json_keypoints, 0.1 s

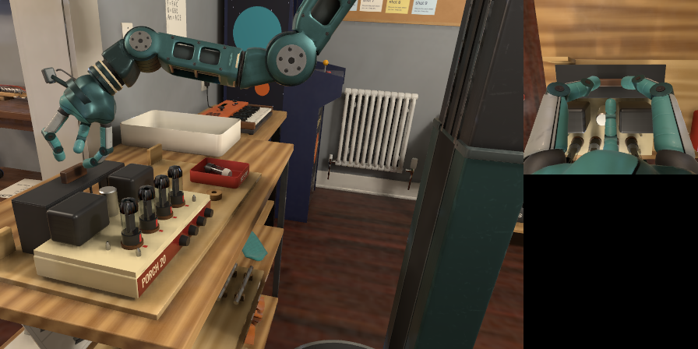R 633 135 974, 41 -3 -91, -51 -83 -20, 38, tips 0 -27 153, 23 14 152, -24 14 152. Base. Camera 162 743 1223, 16 -92 -37, -98 -19 5
{"arm": {"points": [583.7, 138.3, 1083.6, 647.4, 159.1, 980.0, 617.7, 110.9, 968.2], "thumb": [0.0, -27.2, 152.7], "index": [23.5, 13.5, 152.0], "middle": [-23.6, 13.6, 152.2]}, "base": [0.0, 0.0, 0.000]}

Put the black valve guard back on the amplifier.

{"arm": {"points": [603.5, 136.9, 1071.8, 658.7, 158.7, 963.4, 627.8, 110.1, 953.7], "thumb": [0.0, -27.5, 152.8], "index": [23.9, 13.4, 152.1], "middle": [-24.0, 13.5, 152.3]}, "base": [-0.2, 0.0, 0.000]}
